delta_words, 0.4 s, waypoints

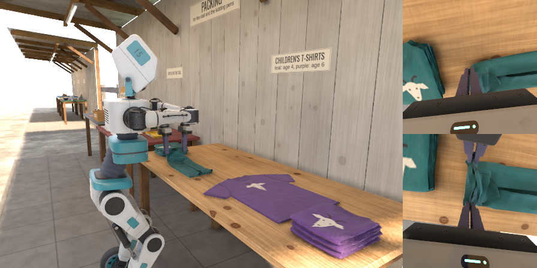R -229 433 1757, 6 100 4, 50 1 -87, 4. L -120 434 1831, -6 100 -3, 50 1 -87, 4. Base. Camera 506, 0 18 98, 100 0 0

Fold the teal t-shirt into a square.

R right 20 up 37 near 34 tipaway 0 close 2 L right 20 up 37 near 34 tipright 1 close 2 B500500500
